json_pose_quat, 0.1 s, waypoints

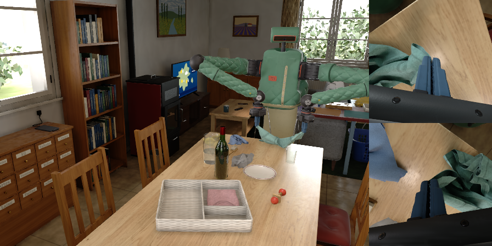R 474 -70 136, 0 0 -100, -71 70 0, 2. L 473 251 137, -1 0 -100, 67 75 0, 2. Base. Camera 2613 394 811, -86 -42 -30, -44 90 0
{"right": {"position": [0.474, -0.070, 0.136], "rotation": [0.001, 0.386, -0.922, -0.001], "gripper": 0.002}, "left": {"position": [0.473, 0.251, 0.137], "rotation": [0.003, -0.357, -0.934, 0.001], "gripper": 0.002}, "base": [0.000, 0.000, 0.000]}

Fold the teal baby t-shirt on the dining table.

{"right": {"position": [0.479, -0.071, 0.160], "rotation": [0.002, 0.383, -0.924, -0.002], "gripper": 0.000}, "left": {"position": [0.477, 0.251, 0.159], "rotation": [0.003, -0.353, -0.935, 0.000], "gripper": 0.000}}
